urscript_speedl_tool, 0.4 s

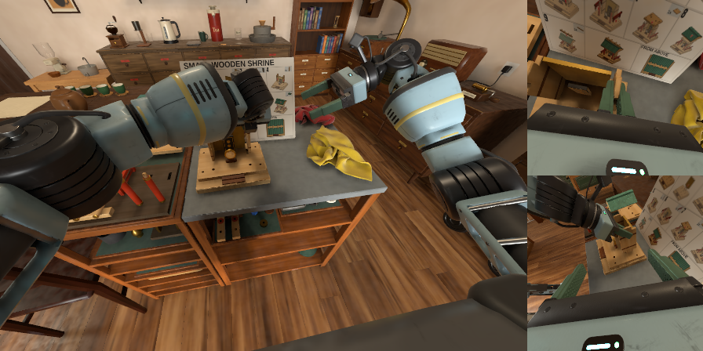R 124 205 468, -90 45 -2, -2 1 100, 110. L -53 294 508, -14 73 67, 98 0 20, 7. Base. Head -10 46. Camera 1232, 0 72 69, 100 0 0

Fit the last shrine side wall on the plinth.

speedl(in_tool([0.000, 0.000, 0.000, 0.00, 0.00, 0.00]), a=5) # right
rq_move(0) # right
speedl(in_tool([-0.017, -0.009, 0.020, -0.01, -0.03, -0.01]), a=5) # left
rq_move(254) # left
set_base([0.000, 0.000, 0.000])
set_head([0.00, 0.00])
